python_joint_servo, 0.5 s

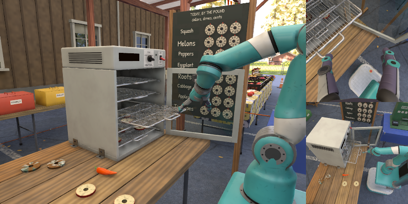R joints -2 -17 132 -60 55 147, 351 -110 928, 42 -51 -75, -71 -70 8, 106, tips 0 -63 122, 10 62 123, -10 62 123. Torso joints 372. Camera 48 627 1125, 55 -81 -21, -82 -57 1
arm.servo_j([-0.031, -0.302, 2.300, -1.046, 0.966, 2.571])
arm.gripper.move(0.106)
arm.move_thumb(0.000, -0.063, 0.122)
arm.move_index(0.010, 0.062, 0.123)
arm.move_middle(-0.010, 0.062, 0.123)
torso.move(0.372)

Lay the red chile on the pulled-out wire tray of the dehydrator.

arm.servo_j([-0.193, -0.311, 2.337, -1.053, 1.000, 2.611])
arm.gripper.move(0.081)
arm.move_thumb(0.000, -0.048, 0.122)
arm.move_index(0.010, 0.046, 0.123)
arm.move_middle(-0.010, 0.046, 0.123)
